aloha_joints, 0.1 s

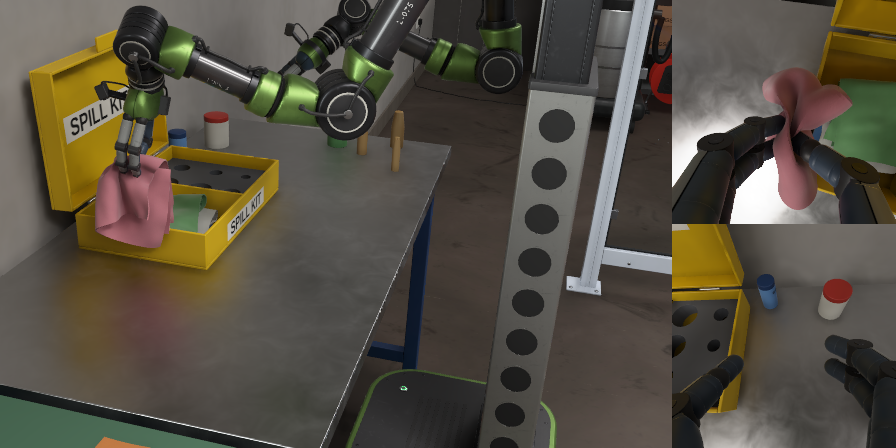R joints -4 -16 126 43 -72 73, 504 -119 203, 71 5 -70, 8 -100 1, 72, tips 0 -45 146, 12 44 147, -12 44 147. L joints 24 21 94 32 -112 82, 576 408 192, 15 22 -96, 13 -97 -20, 0, tips 0 8 144, 12 -6 146, -12 -6 146. Torso joints 725. Base. Camera -96 1570 713, 23 -87 -43, -96 -27 4
[0.427, 0.369, 1.643, 0.563, -1.957, 1.424, 0.00, 0.000, 0.008, 0.144, 0.012, -0.006, 0.146, -0.012, -0.006, 0.146, -0.069, -0.271, 2.202, 0.749, -1.255, 1.272, 0.57, 0.000, -0.045, 0.146, 0.012, 0.044, 0.147, -0.012, 0.044, 0.147, 0.725, 0.000, 0.000, 0.000]

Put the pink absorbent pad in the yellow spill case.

[0.381, 0.353, 1.636, 0.553, -1.953, 1.439, 0.00, 0.000, -0.014, 0.132, 0.012, 0.013, 0.136, -0.012, 0.012, 0.136, -0.069, -0.271, 2.201, 0.750, -1.254, 1.272, 0.58, 0.000, -0.046, 0.146, 0.012, 0.044, 0.147, -0.012, 0.044, 0.147, 0.725, 0.000, 0.000, 0.000]
